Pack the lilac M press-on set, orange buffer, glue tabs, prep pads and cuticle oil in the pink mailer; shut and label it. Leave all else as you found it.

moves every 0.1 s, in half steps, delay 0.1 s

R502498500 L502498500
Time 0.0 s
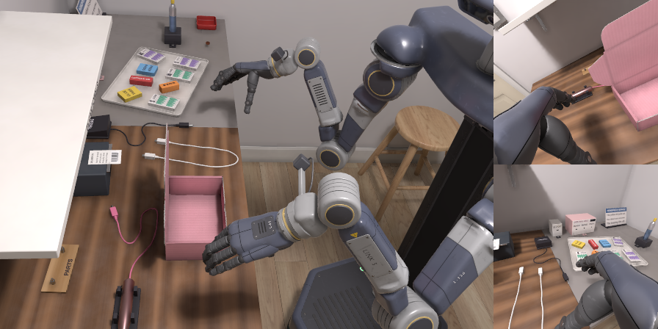C543 R509696525456582463423486562096t515488623i521606624m504606625r487607622l472604602e587726513 L515687389488598516598509517096t515512623i521394624m504394625r487393622l472396602e593700369

Rm500498500
Ri498500500m500481499r500489501l500498501
Ri496500500m500456485r500458494l502476507
Ri495500500m502445462r502437467l506446496
Rm502459456r503449447l507439468
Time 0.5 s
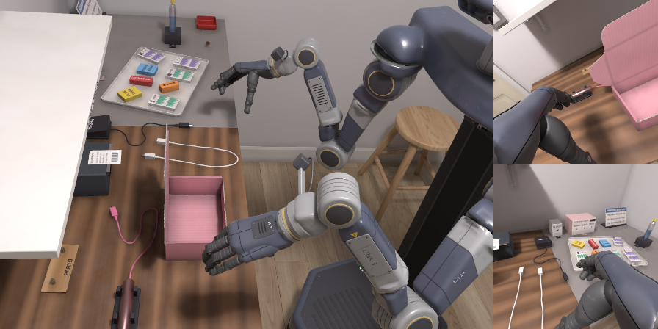C543 R509696525456582463423486562092t515488623i519606624m504584623r487590622l472598605e587726513 L515687389488598516598509517096t515512623i521394624m504394625r487393622l472396602e593700369

Ri498500500m502482469r502476456l505461455
Rr501496479l501489465
Rm500499494l500501483
Rt500501500i500499500m500500495r500501495
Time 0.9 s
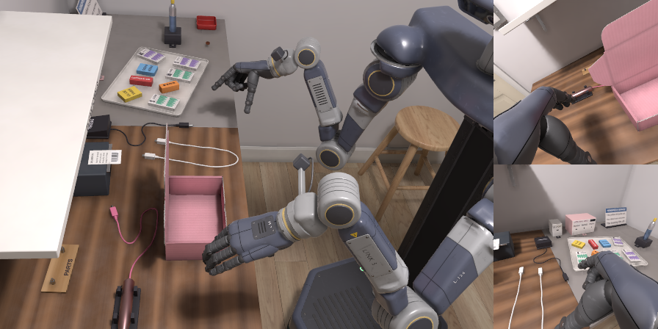C543 R509696525456582463423486562071t515488623i516605624m506544579r490539570l478539564e587726513 L515687389488598516598509517096t515512623i521394624m504394625r487393622l472396602e593700368

R493500509506492501500t500509501i500491501r500501496l501500497 L511498493494506505500
R478502520516482502500t500513501i500489501 L522498480487516507500
R463504530526472503500t500515501i500485501 L533496470479524512500
R456506537531466505500t500513500i500486500 L540496464473530515500
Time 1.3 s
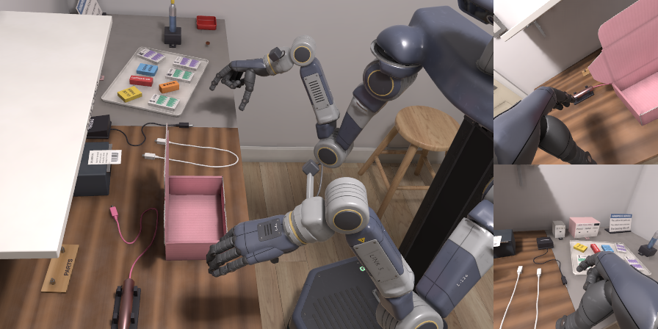C543 R505697528459585466417481553056t515498624i516595625m506544574r490540566l479539560e585726515 L518686386485598511599514509096t515512623i521394624m504394625r487393622l472396602e595701367

R452506539533464507500t500506501i500493501 L544496459472532517500
R452506539535462506500t501521499i501479499m500500498r500500498l500500498 L546496459472534517500
R452508539535462506500t500506500i500495500m501500500r500500499l500500499 L546498457469534515500
R452508539535464506500t501520497i501481497m500500498r500500498l500500498 L546498457469534515500
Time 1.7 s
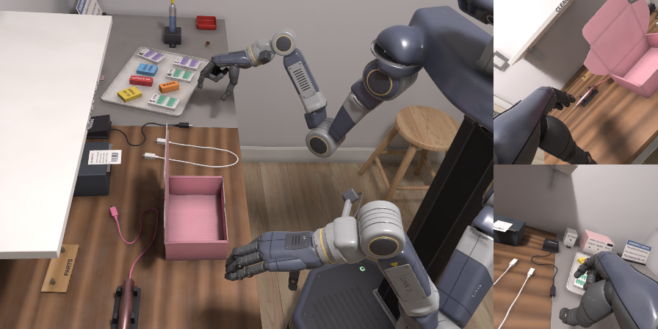C543 R494699537464591478408468521030t516515625i516576626m506544573r490540565l479539559e580722522 L526686376473596495595526480096t515512623i521394624m504394625r487393622l472396602e605706363

R454506539535464506500t499493500i499509500m500500501r500500501l500500501 L546498457472534517500
R454506539535462504500 L544498457472532517500
R454506539535462504500 L546498457471532515500
R454508539535462506500 L546498457469534515500
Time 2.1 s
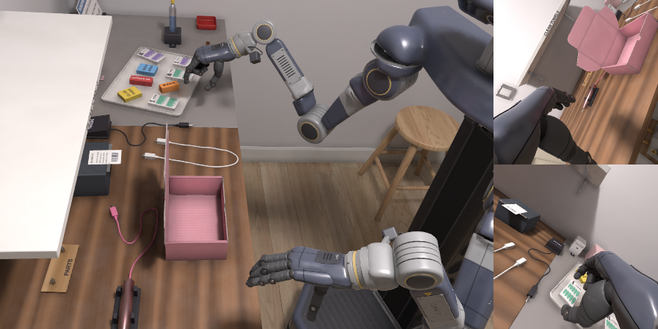C543 R483701546465593492408465485034t515513624i515581625m506544574r490540566l479539559e573717530 L535685366458589482582530451096t515512623i521394624m504394625r487393622l472396602e616711361

R454508539535462506500t500499500 L546498455470534517500
R454506539535464506500 L546498455472534517500
R454506539535464506500 L546500455471534515500
R454508541535462506500 L543500453469532515500
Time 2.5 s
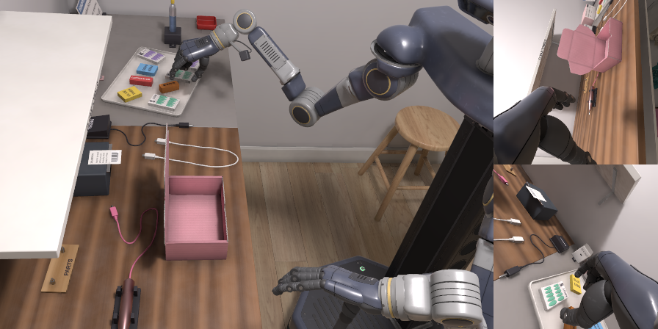C543 R473703556462593506418470451037t515511624i515583625m506544574r490540566l479539560e567709538 L544684356441578477562526426096t515512623i521394624m504394625r487393622l472396602e625714361

R454508541535462506500 L543498453469532515500
R454508539535462506500 L546498455471534515500
R456508537535464506500 L544500455471534515500
R458508537535464506500 L542500455471530515500
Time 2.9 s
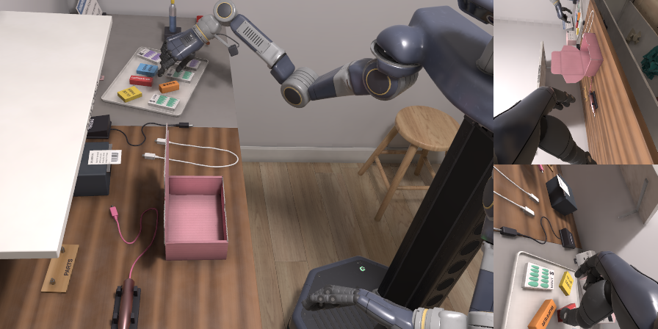C543 R463704564457589516435482426037t515511624i515583625m506544574r490540566l479539560e559697545 L552684348428566477542515411096t515512623i521394624m504394625r487393622l472396602e631714359

R463506534529468505500 L536500462477526514500
R473504527523476504500 L527498471483520510500e522488484
R485502514514486503500 L516498482488512505500e520490484
R497500506 L509500493e509496493
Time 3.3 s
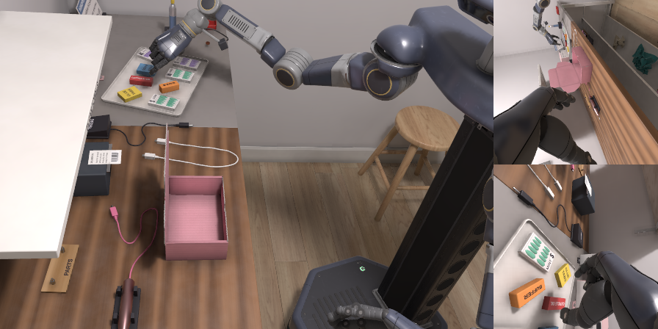C543 R454706572449582524456499410037t515511624i515583625m506544574r490540566l479539560e552684548 L559683339417554483521501402096t515512623i521394624m504394625r487393622l472396602e636712356

hold
R502498500
hold
hold
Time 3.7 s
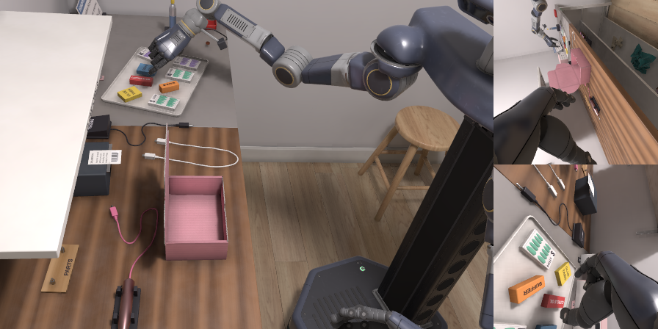C543 R453706573448582525456500410037t515511624i515583625m506544574r490540566l479539560e551683549 L560683339417553483520500402096t515512623i521394624m504394625r487393622l472396602e637711356

hold
R504496500
hold
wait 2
B500496500
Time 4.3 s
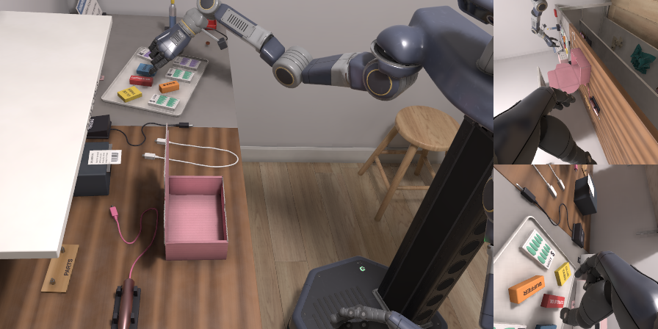C543 R454706573448582525456500410037t515511624i515583625m506544574r490540566l479539560e551683549 L560683339417553483520500402096t515512623i521394624m504394625r487393622l472396602e637711356

B500485498
L502498502 B500470496
R499506508 B500457495
B501449494
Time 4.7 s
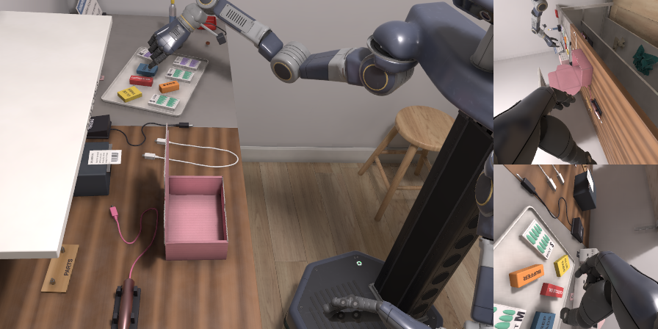C543 R452705581448582526456500410037t515511624i515583625m506544574r490540566l479539560e550683555 L556684346417553484520501402096t515512623i521394624m504394625r487393622l472396602e634711361

B501445494
B500445494
B500450494
B500459495
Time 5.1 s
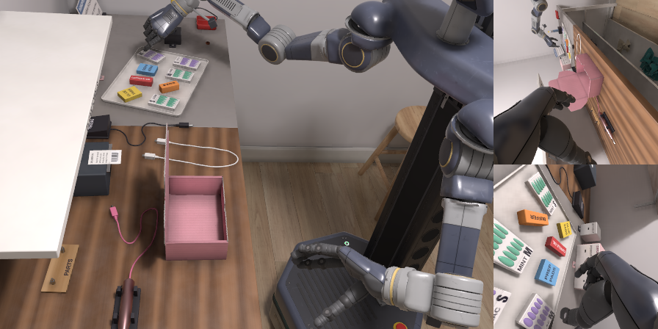C543 R444706608449582526454500411037t515511624i515583625m506544574r490540566l479539560e542683578 L544683372417553485518500402096t515512623i521394624m504394625r487393622l472396602e623711383

B500471497
B500485499
hold
hold
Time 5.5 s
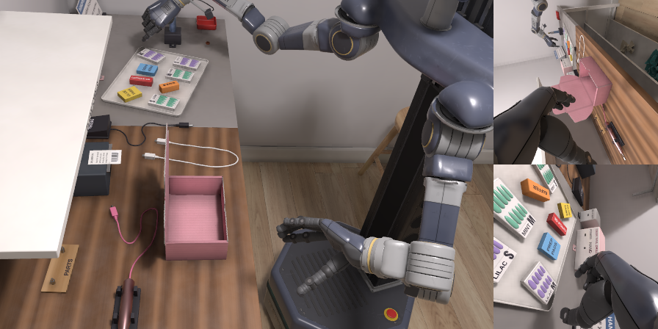C543 R441706620449582526453500412037t515511624i515583625m506544574r490540566l479539560e539683592 L540683383417553485517500402096t515512623i521394624m504394625r487393622l472396602e618711396

hold
hold
hold
hold
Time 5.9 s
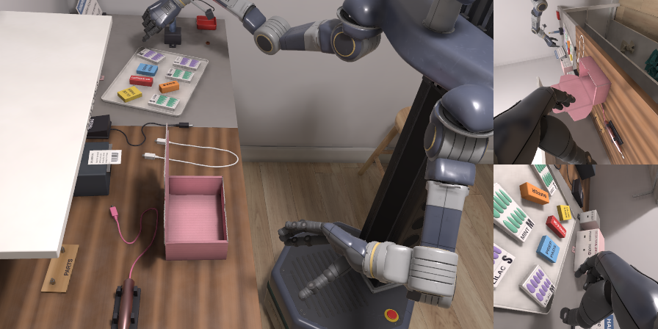C543 R442706619449582527453500412037t515511624i515583625m506544574r490540566l479539560e539683592 L540683382417553486517500401096t515512623i521394624m504394625r487393622l472396602e618711396

hold
hold
R506514495
R507532493
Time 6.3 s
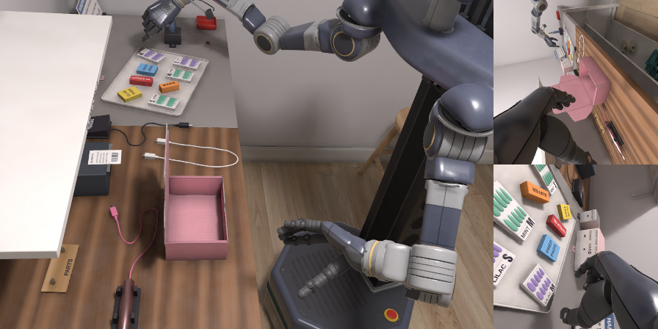C543 R442706619449582527453500412037t515511624i515583625m506544574r490540566l479539560e539683592 L540683382417553486517500401096t515512623i521394624m504394625r487393622l472396602e618711396

R507536493
R505524493
R504514496
hold
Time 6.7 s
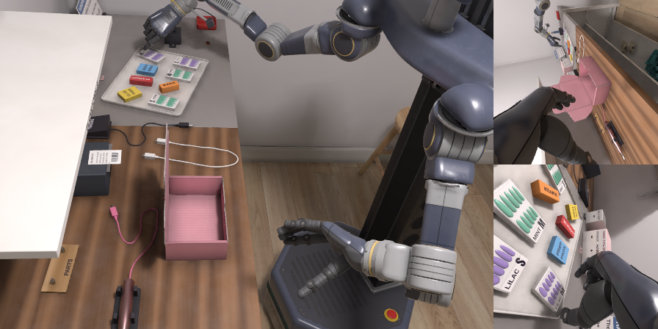C543 R443713618449582527453500412037t515511624i515583625m506544574r490540566l479539560e540688590 L540683382417553486517500401096t515512623i521394624m504394625r487393622l472396602e618711396

hold
hold
R498516500
R494534501
R496540500
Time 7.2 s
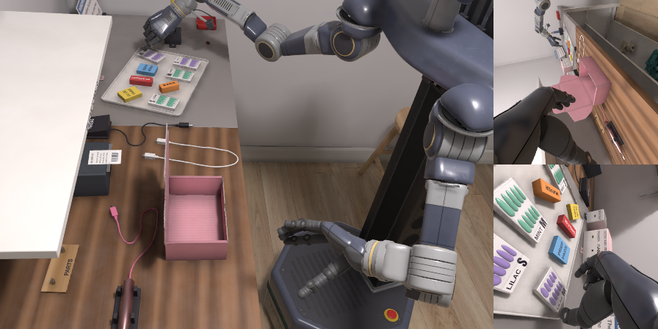C543 R442715618449582527453500412037t515511624i515583625m506544574r490540566l479539560e540688590 L540683382417553486517500401096t515512623i521394624m504394625r487393622l472396602e618711396

R498536500
R502530498
R502522498
R502512500
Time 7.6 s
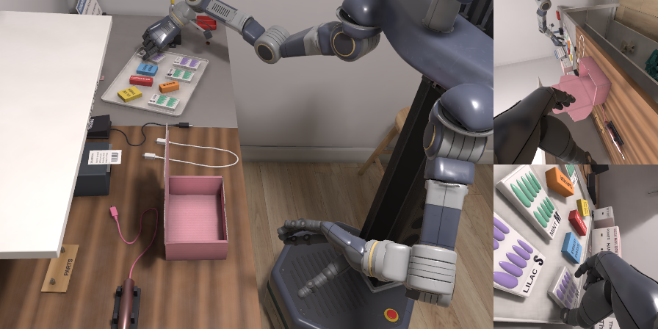C543 R441723618449582526453500412037t515511624i515583625m506544574r490540566l479539560e540689589 L540683382417553486517500401096t515512623i521394624m504394625r487393622l472396602e618711396

hold
Rt501500500
hold
Rt501504500i500496500
Rt501505500i500495500
hold
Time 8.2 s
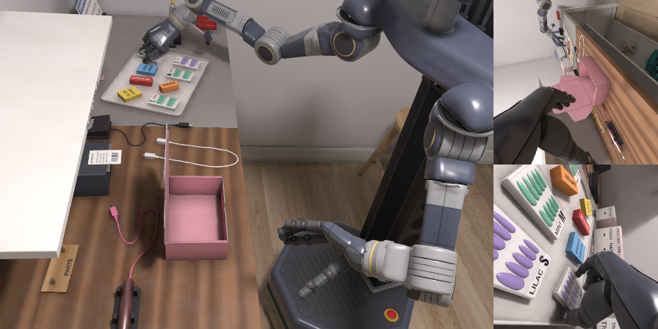C543 R441725618449582527453500412037t514511624i515583625m506544574r490540566l479539560e540690588 L540683382417553486517500401096t515512623i521394624m504394625r487393622l472396602e618711396

Rt501504500i500495500
Rt501504500i500495500
Ri500495500
Rt501502500i500498500
Rt501506499i501494499m500500498r500501498l500500499
Rt502511499i502489499m500500497r500500497l501500497
Rt502512498i502489498m500500497
